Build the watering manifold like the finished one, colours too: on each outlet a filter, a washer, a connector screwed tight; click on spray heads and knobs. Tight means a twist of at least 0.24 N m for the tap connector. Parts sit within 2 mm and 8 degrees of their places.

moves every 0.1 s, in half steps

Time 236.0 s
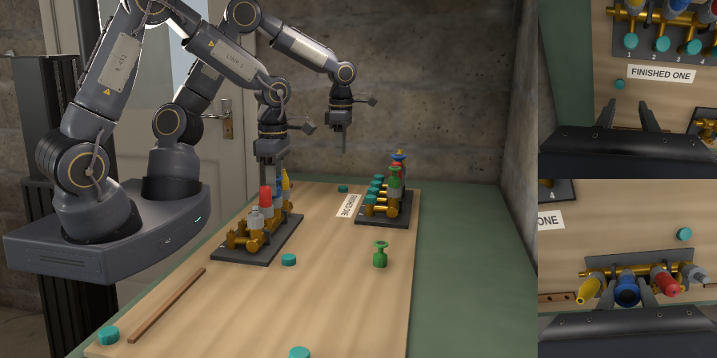C516 R498584512500600500466500406037e438479491 L549579585500600500466500406040e480481577

hold
hold
hold
R498500498
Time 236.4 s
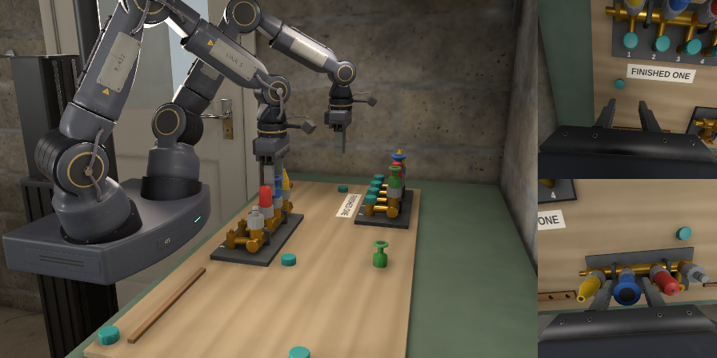C516 R498583512500600500466500406052e438478490 L548579585500600500466500406040e480481577

R498492498
R496478499
R498452498
R503428492
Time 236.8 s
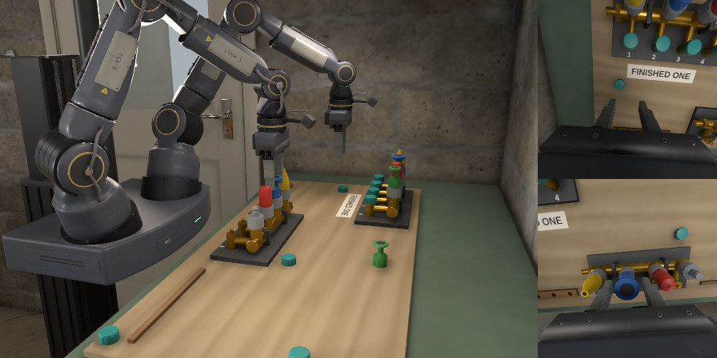C516 R498578512500600500466500406052e435477489 L549579585500600500466500406040e481481577

R525432476500500500494
R554470451
R574506430
R578520425e561532489
